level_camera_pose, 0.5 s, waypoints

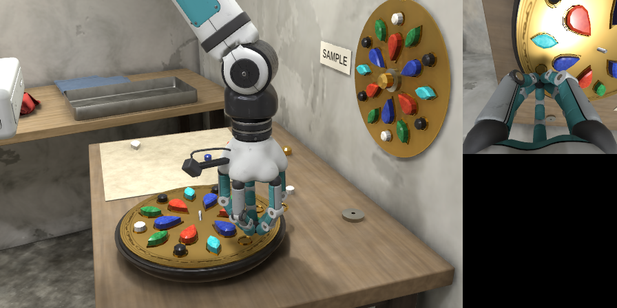R 24 396 673, 1 100 0, 49 -1 87, 14, tips 0 -15 147, 14 -5 147, 9 12 147, -9 13 147, -15 -5 147. Base. Camera 470, -1 38 93, 100 3 0
R506599418501600500549499587014t500500500i500500500m500500500r500500500l500500500 B500500500

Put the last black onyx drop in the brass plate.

R502601417499600500553500585001t500506497i492502496m494493495r504494496l508503496
